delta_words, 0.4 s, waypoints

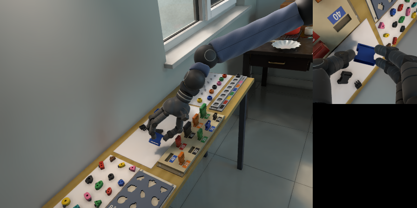R -79 599 725, -60 79 -13, -76 -62 -21, 40, tips 0 -32 176, 15 29 177, -15 34 178. Base. Camera 691, -8 53 85, 99 16 0

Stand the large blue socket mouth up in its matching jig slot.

R right 25 down 5 near 40 tipaway 34 ccw 26 tipright 10 close 15t500502499i500500500m500495499 B500500500
